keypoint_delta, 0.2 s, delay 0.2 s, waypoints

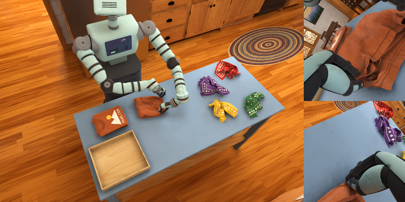R 96 1232 893, -10 99 -4, 91 10 39, 0, tips 13 41 101, 19 44 104, 4 45 104. L 112 1226 747, -13 98 -16, 99 14 2, 0, tips 12 -34 103, 18 -46 105, 3 -45 104. Base. Camera 2098, 2 82 57, 100 -3 0

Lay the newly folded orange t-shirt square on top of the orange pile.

R501499501485497491515501506t500483503i500509501m500510500 L499500500501501501501501501t501492497i500507498m500501499 B499500500
